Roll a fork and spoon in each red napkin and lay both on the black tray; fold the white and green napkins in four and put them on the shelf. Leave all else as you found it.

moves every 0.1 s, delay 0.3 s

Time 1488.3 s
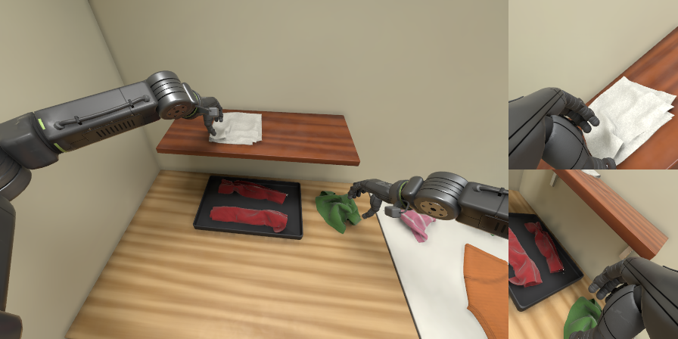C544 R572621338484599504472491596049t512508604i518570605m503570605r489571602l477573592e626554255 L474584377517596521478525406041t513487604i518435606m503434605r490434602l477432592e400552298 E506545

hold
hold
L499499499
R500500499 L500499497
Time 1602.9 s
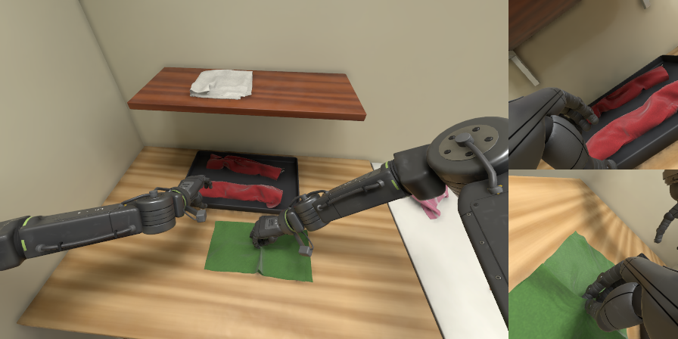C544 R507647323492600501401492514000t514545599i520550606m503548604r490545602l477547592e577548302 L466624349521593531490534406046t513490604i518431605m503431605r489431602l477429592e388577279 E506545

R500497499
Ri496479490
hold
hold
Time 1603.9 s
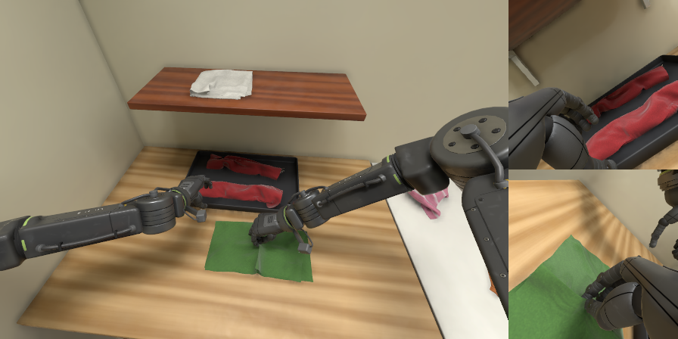C545 R507645323493600502401493513000t515545600i520550606m503548604r490544602l477546592e575546302 L466625349521593531490534406046t513490604i518431605m503431605r489431602l477429592e388577279 E506545

R502509498
R502507499500500499500t502518489i496480492
R502505499t501515492i496482493m500496499
R502503499t501513493i497483494
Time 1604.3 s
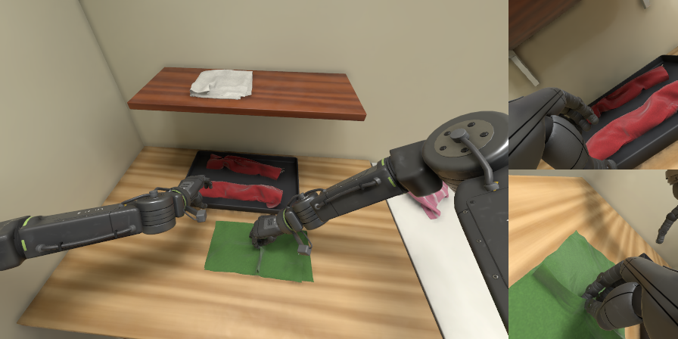C545 R507648323494600501401494513000t515545600i520550606m503548604r490544602l477546592e574547303 L466625349521593531490534406046t513490604i518431605m503431605r489431602l477429592e388577279 E506545

R502502499t501507496i498486495m500498499r500501500l500501500
R502502499t500494501i499493497m501500500r500504500l500504500
R502502499t499483504i498500499m501504501r500507500l500505500
R502501498i499499499m500502502r500505500l500505500
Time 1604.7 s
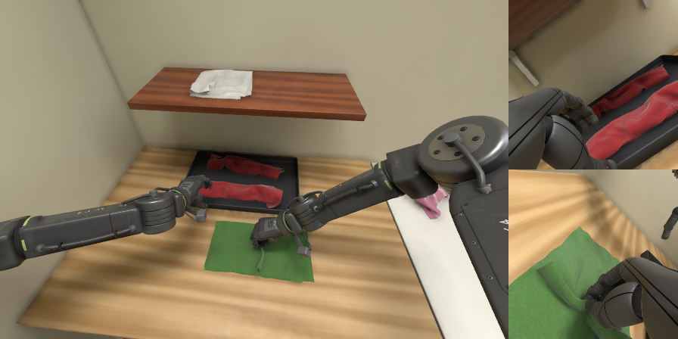C545 R507650323495600501401495513000t513545600i518551606m503548604r490544602l477546592e574549303 L466625349521593531490534406046t513490604i518431605m503431605r489431602l477429592e388577279 E506545

R502501498t499481504i499502499m500505501r500505500l500506500
Rt500491502i500503500r500503500
Rt500497501m500502500
Rt500501500
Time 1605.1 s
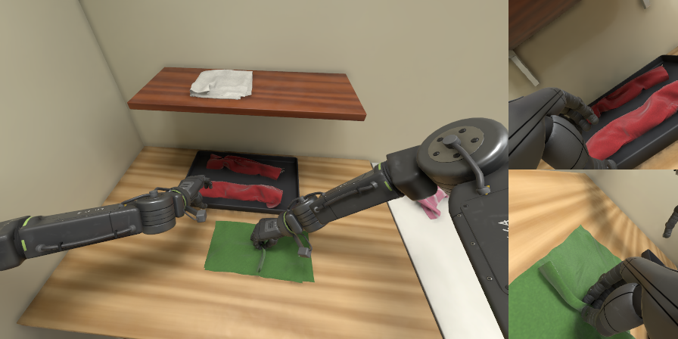C545 R508651323495600501401495513006t513531604i517550605m503550605r490550602l477551592e575550303 L466625349521593531490534406046t513490604i518431605m503431605r489431602l477429592e388577279 E506545

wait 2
R501500500
R501501500
hold
R500502499
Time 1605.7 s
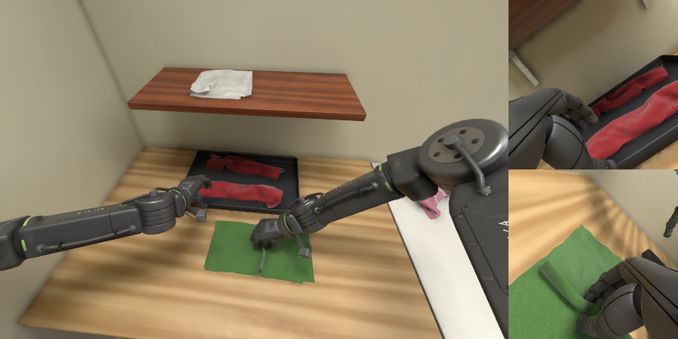C545 R508651323495600501401495513014t513526605i517553605m503553606r490553602l477555592e575550303 L466625349521593531490534406046t513490604i518431605m503431605r489431602l477429592e388577279 E506545

Rt500499500m500501500r500501500
R501501499
Rt500498500i500502500m500502500r500502500l500502500
R502501499
R502501499t500495500i500503500m500503500r500503500l500503500
R503501499t500494500
R504501498t499491501i500504500m500504500r500504500l500504500
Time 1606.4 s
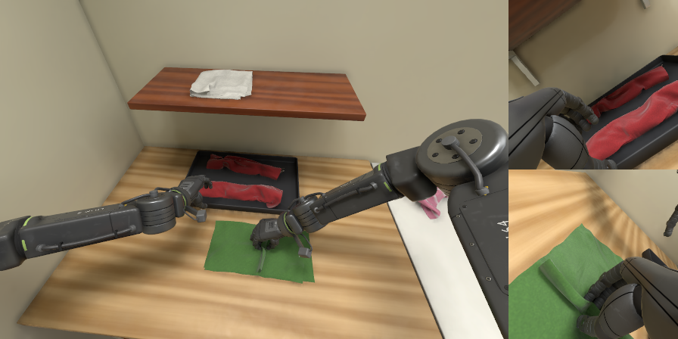C544 R508652323495600501401495513015t513526604i517554605m503554605r490554602l477556592e574550303 L466625349521593531490534406046t513490604i518431605m503431605r489431602l477429592e388577279 E506545

R505501498t499491501
R505501498t500488501i500505500m500505500r500505500l500505500
R505501499t500488500i500504500l500504500
R506501499t500488500i500504500m500504500r500504500l500505500
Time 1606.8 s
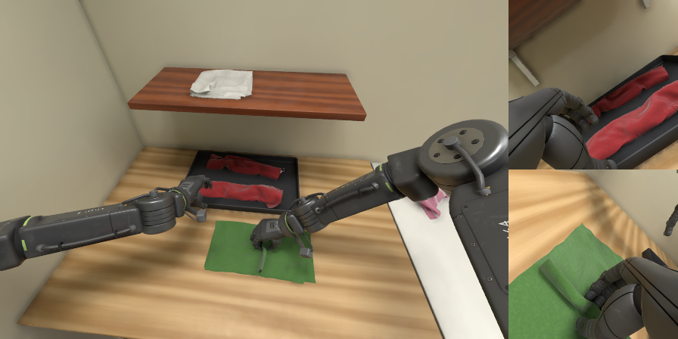C544 R509652323495600501401495513021t513523604i517557605m503557605r490558602l477559592e575550303 L466625349521593531490534406046t513490604i518431605m503431605r489431602l477429592e388577279 E506545

R506502498t500488500i500505500m500504500r500505500l500505500
R506502498t500489500i500505500m500505500r500505500l500505500
R506501498t501488500i500506500m500506500r500506500l500505500
R507501498t501489500i500505500m500505500r500505500l500505500
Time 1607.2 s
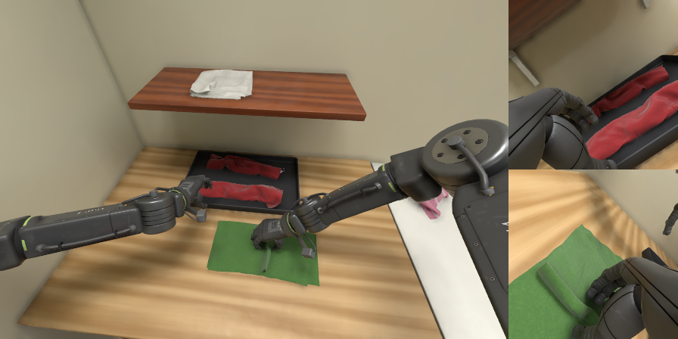C544 R510652323495600501401495513035t512514604i518562605m503562606r490563602l476565592e576550302 L466625349521593531490534406046t513490604i518431605m503431605r489431602l477429592e388577280 E506545

R507502498t501489500i500506500m500506500r500506500l501504500
R507502498t501491500i500505500m500506500r500505500l501505499
R506502498t501491499i500506500m500506500r500506500l500505499
R506502497t500491499i500506500m500506500r500506500l500506498
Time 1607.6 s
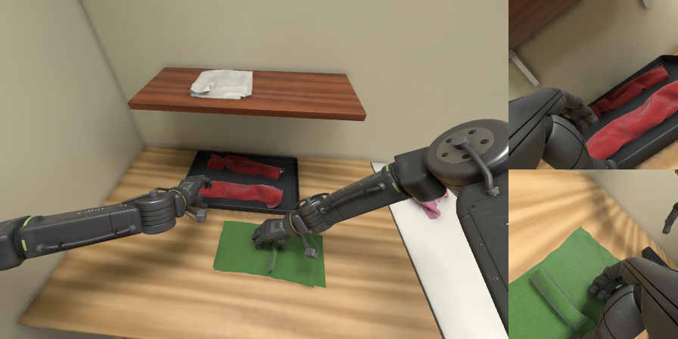C544 R512652323495600501401495513054t513503604i518570605m503569606r490570602l476572592e577550302 L466625349521593531490534406046t513490604i518431605m503431605r489431602l477429592e388577280 E506545

R506502498500501501500t500493499i500506500m500506500r500506500l500505498
R506501498t500493499i500506500m500507500r500506500l500505498
R506501498t500496500i500505500r500505500
R506501498t500496500i500506500m500505500r500506500l499506497
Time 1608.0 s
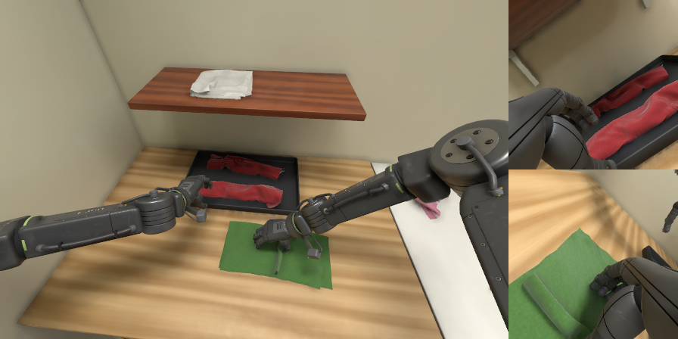C544 R514652322495600501401495513071t513493603i518577605m503577606r489577603l477577591e579550301 L466625349521593531490534406046t513490604i518431605m503431605r489431602l477429592e388577279 E506545

R506502498
R505502498t501498499i500504499m500504499r500504500l500504498
R505502498t501499500i500502500m500503500
Ri500502500m500503500r500503500l500505498
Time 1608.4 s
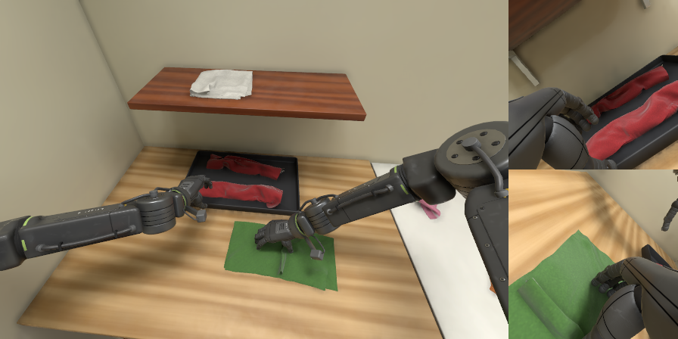C544 R515652322495600501401495514080t513489603i518585605m503583606r489584603l477582589e580550301 L466625349521593531490534406046t513490604i518431605m503431605r489431602l477429592e388577279 E506545

R504501498
Ri500501500m500502500
R503502499t500501500
R502502499t500502500
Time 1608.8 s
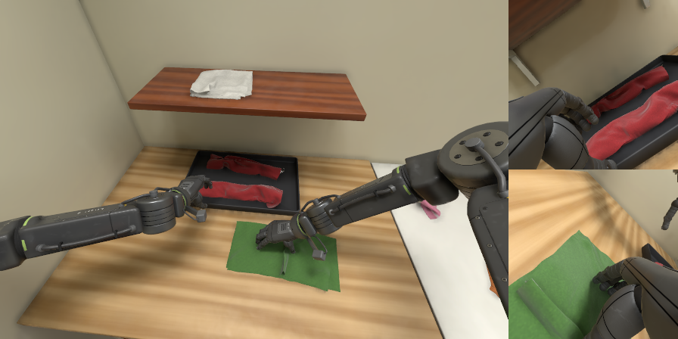C544 R516652322495600501401495514080t513488603i518587605m503587606r489588603l477585587e581550301 L466625349521593531490534406046t513490604i518431605m503431605r489431602l477429592e388577280 E506545

hold
Rt500502500
Rt502502501
Rt501503501
